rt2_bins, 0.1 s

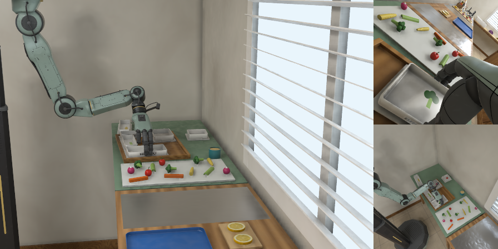R 523 -245 46, -1 -1 -100, -23 -97 1, 97, tips 19 -1 149, 31 115 150, 9 115 150, -14 51 68. Base. Camera -306 -2372 743, 43 87 -25, 90 -44 0

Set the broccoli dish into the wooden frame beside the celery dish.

0 128 128 128 128 128 128 47 128 115 127 128 135 127 128 134 128 128 128 128 128 128 128
